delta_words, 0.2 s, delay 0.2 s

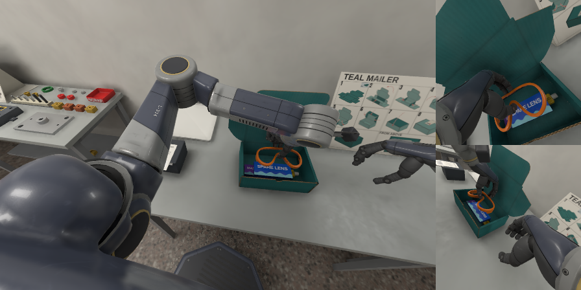R 419 373 226, -28 96 -3, -42 -9 90, 46, tips 15 16 124, 21 77 125, 4 77 125, -12 77 122, -28 80 109. L 205 405 326, 0 100 0, -10 0 -100, 29, tips 15 -24 124, 24 -68 125, 6 -68 125, -10 -42 56, -22 -42 51. Base. Head 27 49. Camera 524, 0 76 65, 100 0 0

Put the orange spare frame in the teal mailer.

R left 1 up 1 tipaway 0 open 1t500500500i500500500m500500500l500499500 L left 1 down 11 away 1 tipaway 0 close 14t501490498i500506499m499505498r500500500l501501501 B500500500 E499500
